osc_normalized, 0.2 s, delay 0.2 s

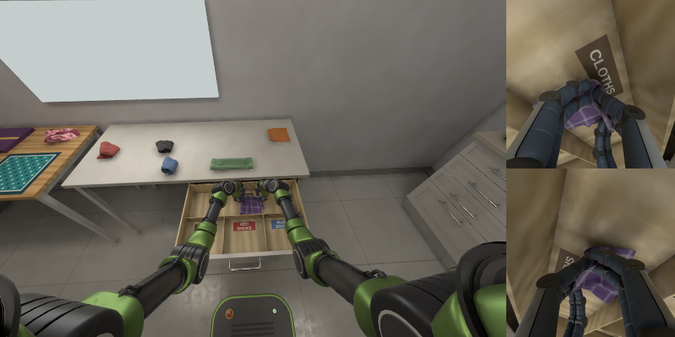R 662 -65 713, 9 22 -97, -85 -49 -19, 0, tips 0 -7 145, 12 7 145, -12 7 147. L 662 34 713, 9 -22 -97, 85 -49 19, 0, tips 0 10 146, 12 -8 148, -12 -5 148. Base. Head -3 49. Camera 113 -4 1600, 66 -3 -75, -5 -100 0

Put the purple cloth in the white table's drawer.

[0.012, 0.000, -0.012, 0.000, 0.000, 0.000, 1.00, 0.000, 0.000, 0.000, 0.000, 0.000, 0.000, 0.000, 0.000, 0.000, 0.008, 0.000, -0.004, 0.000, 0.000, 0.000, 1.00, 0.000, 0.000, 0.000, 0.000, 0.000, 0.000, 0.000, 0.000, 0.000, 0.000, 0.000, 0.000, 0.000, 0.000]
